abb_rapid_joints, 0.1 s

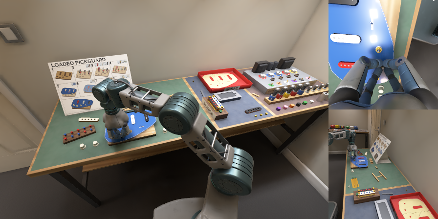R joints 26 -87 42 58 0 80 -91, 452 352 44, 0 0 -100, -88 48 0, 10, tips 0 -13 157, 12 0 157, 0 15 157, -16 0 157. Torso joints 438. Base. Head -3 44. Camera 21 159 615, 72 -3 -69, -5 -100 0
MoveAbsJ [26.3,-86.5,42.0,58.4,0.0,79.6,-91.1], vmax, fine, tool0;
g_MoveTo 9.5;
Set_thumb [0.0,-13.2,157.0];
Set_index [12.1,0.0,156.6];
Set_middle [0.0,15.3,157.1];
Set_ring [-16.4,0.0,157.0];
Set_torso [438.4];
Set_base [0.0,0.0,0.0];
Set_head [-2.7,44.0];

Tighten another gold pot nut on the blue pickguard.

MoveAbsJ [25.2,-85.3,41.7,59.4,0.2,78.9,-60.9], vmax, fine, tool0;
g_MoveTo 0.0;
Set_thumb [0.0,-8.1,154.7];
Set_index [4.7,0.0,152.9];
Set_middle [0.0,6.3,152.8];
Set_ring [-7.4,0.0,152.9];
Set_head [-2.6,44.0];
